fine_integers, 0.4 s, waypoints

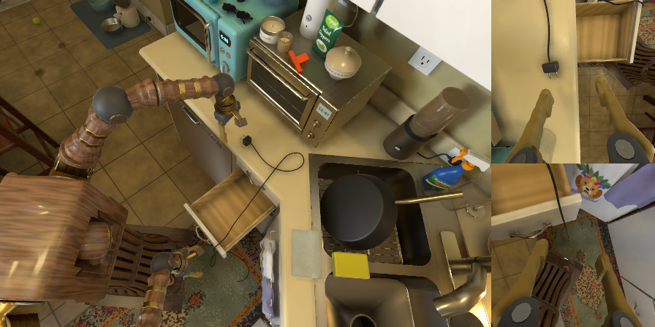R 411 -3 754, 35 14 -92, 26 -96 -5, 81. L 505 431 1012, 13 -10 -99, -54 -84 2, 72. Camera 553 -80 1803, 2 44 -90, 100 7 5
41050,-291,75388,-29630,-3767,-5708,8095,50537,43071,101222,29428,-8684,2318,7191

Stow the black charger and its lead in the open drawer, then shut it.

39970,-35,63538,-28156,-5423,-8233,7597,55143,45428,102021,28680,-10414,2915,6891
